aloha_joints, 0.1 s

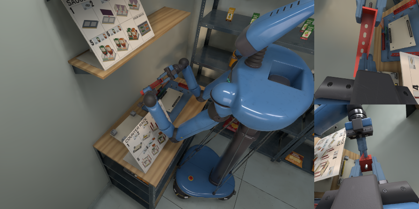R joints -12 25 127 58 -88 -75, 510 65 1225, 31 93 -22, 66 -4 75, 28. L joints 15 27 128 63 -107 -83, 541 146 1185, 48 -75 -46, -66 3 -75, 2. Torso joints 661. Base. Camera 52 889 1984, 35 -59 -73, -85 -52 2
[0.269, 0.463, 2.228, 1.097, -1.872, -1.454, 0.02, -0.202, 0.436, 2.216, 1.009, -1.538, -1.301, 0.29, 0.661, 0.000, 0.000, 0.000]

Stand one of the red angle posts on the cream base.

[0.270, 0.464, 2.230, 1.098, -1.874, -1.451, 0.14, -0.201, 0.435, 2.216, 1.009, -1.538, -1.301, 0.00, 0.661, 0.000, 0.000, 0.000]
